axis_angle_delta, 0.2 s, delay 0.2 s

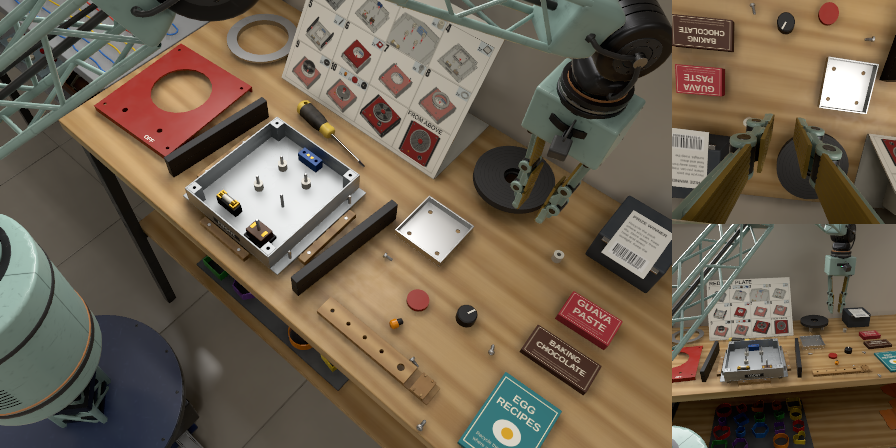R -10 -969 150, 1 3 -100, 75 66 2, 30. Base. Camera -534 -585 947, 54 -6 -84, -12 -99 0

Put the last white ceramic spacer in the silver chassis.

position: -2.7 -6.9 -4.9; rotation: -0.97 0.24 -0.03 1.7
base: 0.0 0.0 0.0
